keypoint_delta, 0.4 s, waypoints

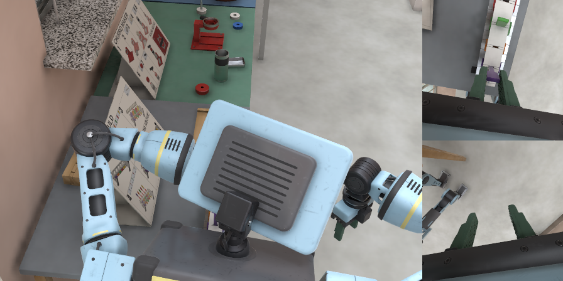R 383 1123 872, 1 100 0, 76 -1 65, 54. L 37 1125 945, 2 97 25, 100 0 -9, 20. Base. Camera 1316, 1 68 73, 100 -2 0

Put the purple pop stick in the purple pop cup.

R500500500 L500541500493501500509501498 B500500500
